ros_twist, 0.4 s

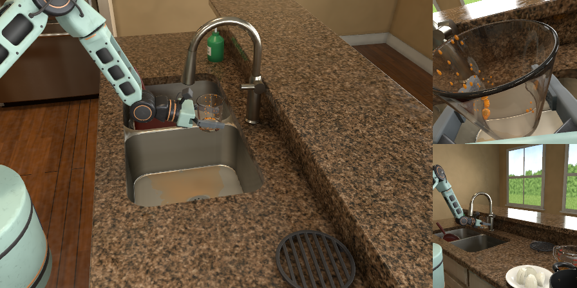R 667 -297 118, 64 -73 -26, -75 -66 0, 74. Camera -175 -826 764, 67 43 -60, 54 -84 1

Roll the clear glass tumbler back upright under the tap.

twist: {linear: {x: 0.110, y: -0.015, z: 0.028}, angular: {x: 0.00, y: 0.00, z: 0.37}}
gripper: {position: 0.056}
